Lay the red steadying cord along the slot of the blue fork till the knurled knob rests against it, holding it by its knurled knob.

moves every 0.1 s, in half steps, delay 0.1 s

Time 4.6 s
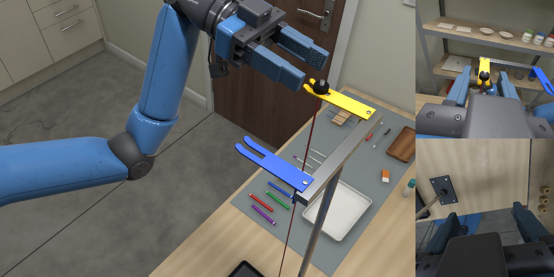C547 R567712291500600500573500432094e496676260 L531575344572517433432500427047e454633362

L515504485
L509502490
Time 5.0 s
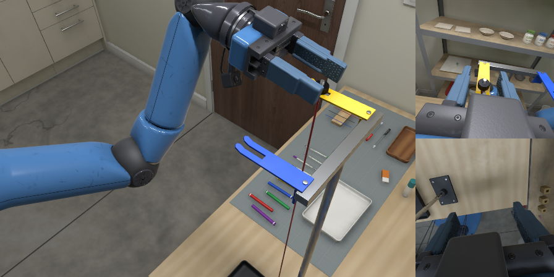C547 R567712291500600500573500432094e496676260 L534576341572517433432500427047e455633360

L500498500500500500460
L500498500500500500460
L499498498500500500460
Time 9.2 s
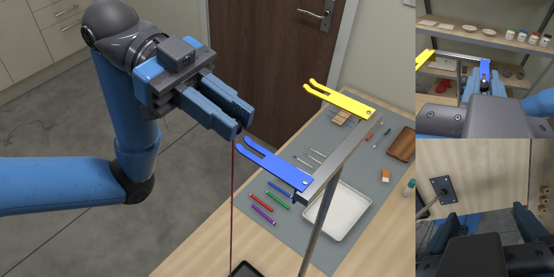C547 R567712291500600500573500432094e496676260 L505573320572517433432500427018e453641354

L523502477
L522504480
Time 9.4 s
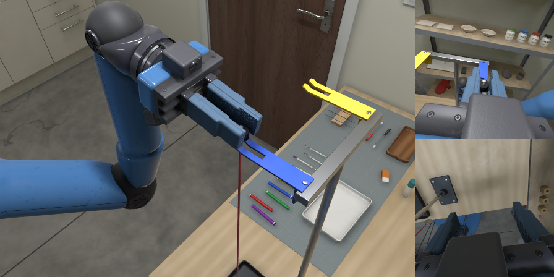C547 R567712291500600500573500432094e496676260 L508573318572517433432500427018e454641352

L515508485
L509510490
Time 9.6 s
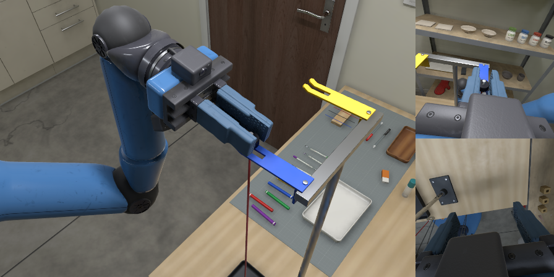C547 R567712291500600500573500432094e496676260 L509573316572517433432500427018e454642350

L503508497
L500506500
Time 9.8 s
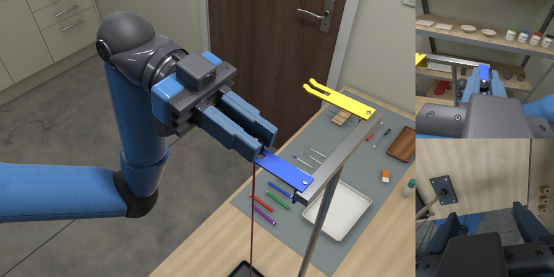C547 R567712291500600500573500432094e496676260 L510575315572517433432500427018e454643349

L498504501
hold
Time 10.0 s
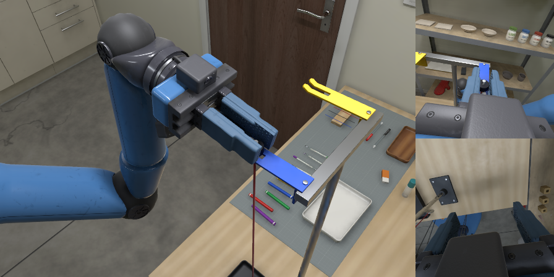C547 R567712291500600500573500432094e496676260 L510575315572517433432500427018e454643349

hold
hold
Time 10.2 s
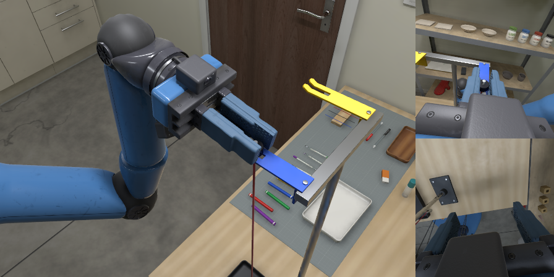C547 R567712291500600500573500432094e496676260 L510575315572517433432500427018e454643349

hold
hold
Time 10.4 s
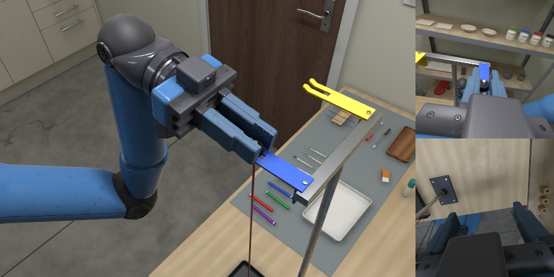C547 R567712291500600500573500432094e496676260 L510575315572517433432500427018e454643349

hold
L500500500500500500528
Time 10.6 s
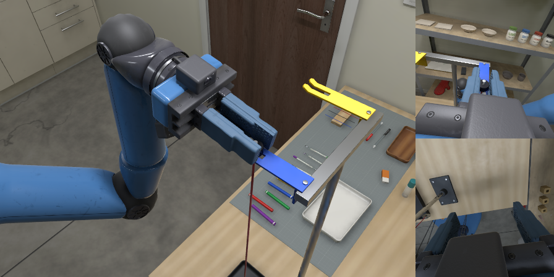C547 R567712291500600500573500432094e496676260 L510575315572517433432500427018e454643349

hold
hold
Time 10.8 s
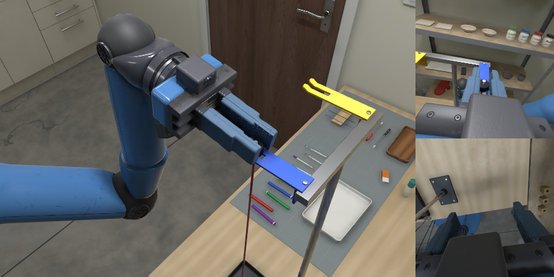C547 R567712291500600500573500432094e496676260 L510575315572517433432500427018e454643349

hold
hold
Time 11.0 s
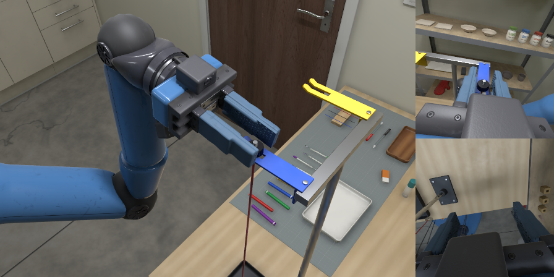C547 R567712291500600500573500432094e496676260 L510575315572517433432500427042e454644349

hold
L498498501
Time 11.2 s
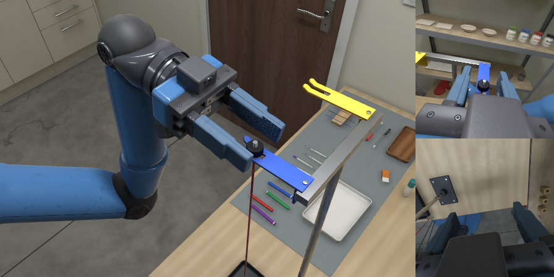C547 R567712291500600500573500432094e496676260 L510575315572517433432500427046e454644349

L490496508
L479494517
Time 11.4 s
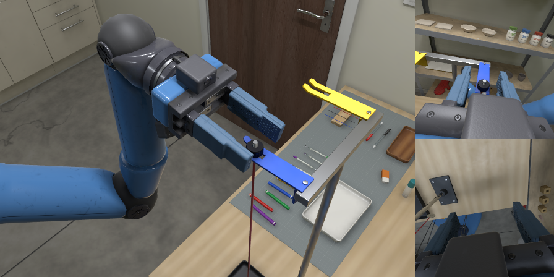C547 R567712291500600500573500432094e496676260 L509575316572517433432500427046e453643350

L462488533
L447482550
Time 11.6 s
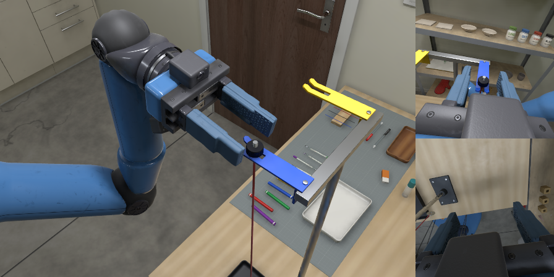C547 R567712291500600500573500432094e496676260 L506574319572517433432500427046e452643353

R498498501 L439480561
L434480560
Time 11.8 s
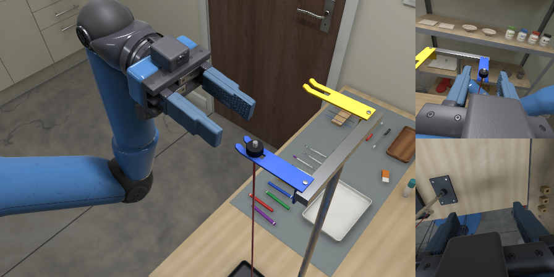C547 R567712291500600500573500432094e496676260 L499572326572517433432500427046e449641361

L447482549
L464488533
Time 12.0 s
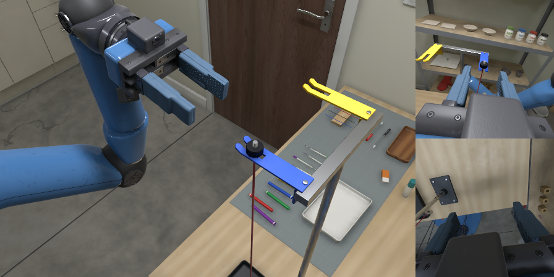C547 R566712291500600500573500432094e496676260 L492570332572517433432500427046e446639368

L480494515
hold
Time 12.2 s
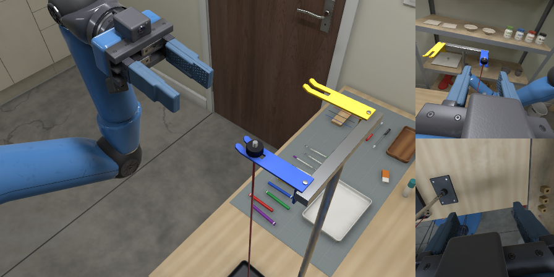C547 R566712291500600500573500432094e496676260 L490569334572517433432500427046e444639370

hold
hold
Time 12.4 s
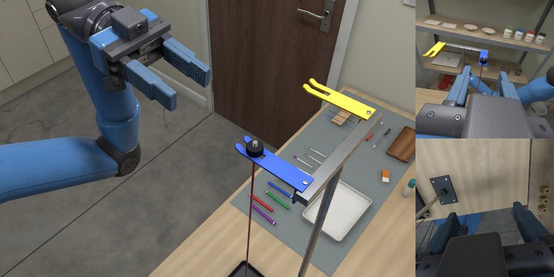C547 R567712291500600500573500432094e496676260 L490569334572517433432500427046e444639370

hold
hold
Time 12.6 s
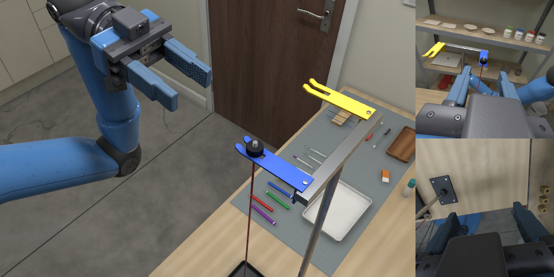C547 R567712291500600500573500432094e496676260 L490569334572517433432500427046e444639370

hold
hold
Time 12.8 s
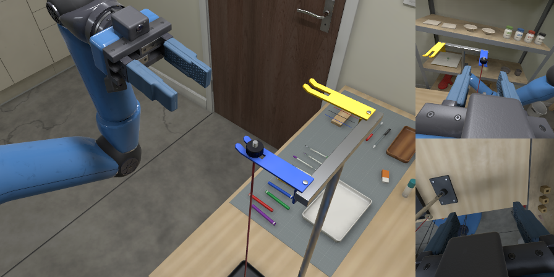C547 R566712291500600500573500432094e496676260 L490569334572517433432500427046e444639370

hold
hold
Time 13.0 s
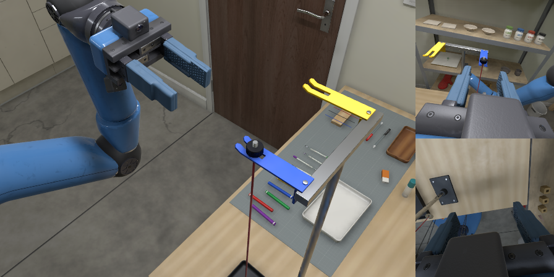C547 R566712291500600500573500432094e496676260 L490569334572517433432500427046e444639370

hold
hold
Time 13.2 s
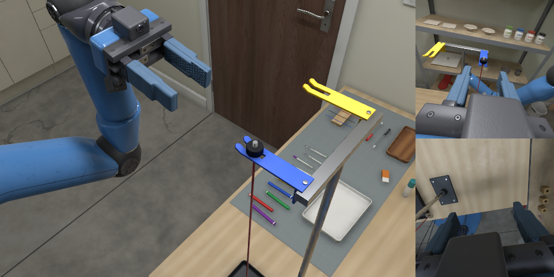C547 R567712291500600500573500432094e496676260 L490569334572517433432500427046e444639370

hold
hold
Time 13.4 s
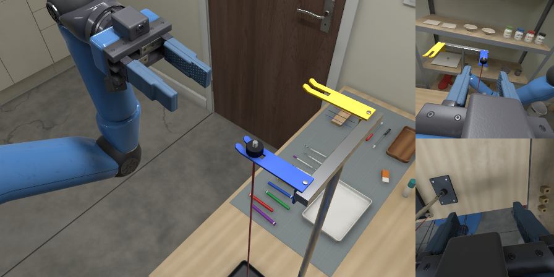C547 R567712291500600500573500432094e496676260 L490569334572517433432500427046e444639370

hold
hold
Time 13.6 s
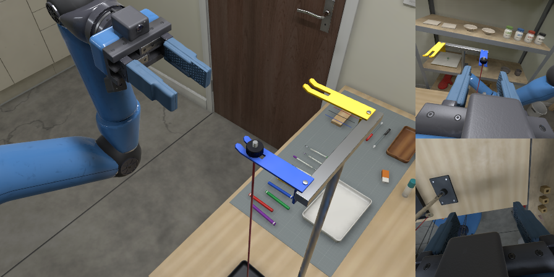C547 R567712291500600500573500432094e496676260 L490569334572517433432500427046e444639370

hold
hold
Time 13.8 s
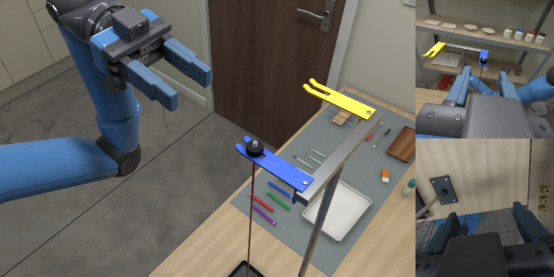C547 R567712291500600500573500432094e496676260 L490569334572517433432500427046e444639370

hold
hold
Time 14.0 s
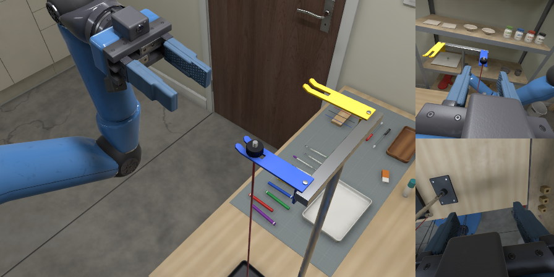C547 R567712291500600500573500432094e496676260 L490569334572517433432500427046e444639370

hold
hold
